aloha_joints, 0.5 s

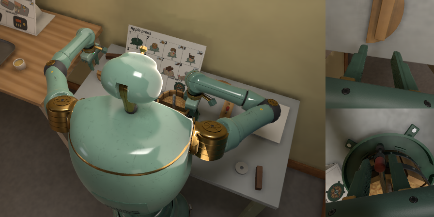R joints 70 45 -78 130 112 -120 44, 350 -167 929, 0 -2 -100, -98 19 0, 28. L joints 72 39 -71 48 102 -96 -68, 585 408 848, -1 1 -100, -97 25 1, 38. Torso joints 338. Base. Camera -357 -201 2015, 53 13 -84, 21 -98 -2
[1.257, 0.678, -1.235, 0.839, 1.785, -1.673, -1.183, 0.35, 1.222, 0.788, -1.354, 2.266, 1.955, -2.102, 0.760, 0.25, 0.338, 0.000, 0.000, 0.000]

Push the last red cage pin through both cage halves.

[1.257, 0.678, -1.235, 0.840, 1.786, -1.673, -1.183, 0.35, 1.313, 0.797, -1.358, 2.289, 2.059, -2.122, 0.797, 0.28, 0.338, 0.000, 0.000, 0.000]
